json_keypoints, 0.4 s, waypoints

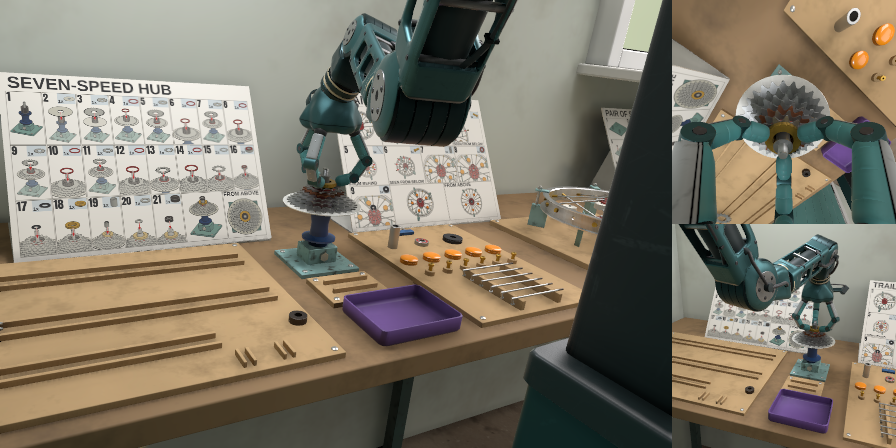R 562 -164 132, 0 0 -100, -99 -12 0, 34, tips 0 -27 135, 22 13 136, -21 12 135. Base. Camera -198 317 367, 79 -53 -32, -52 -84 11
{"arm": {"points": [562.1, -163.3, 251.9, 588.5, -160.5, 131.8, 534.7, -166.9, 132.0], "thumb": [0.0, -26.6, 135.4], "index": [22.0, 12.7, 136.3], "middle": [-21.0, 12.1, 135.4]}, "base": [0.0, 0.0, 0.000]}

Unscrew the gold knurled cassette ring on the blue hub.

{"arm": {"points": [562.7, -164.3, 251.3, 573.1, -147.7, 131.2, 552.2, -181.1, 131.3], "thumb": [0.0, -22.5, 134.4], "index": [14.9, 7.7, 132.6], "middle": [-16.1, 9.2, 133.5]}}
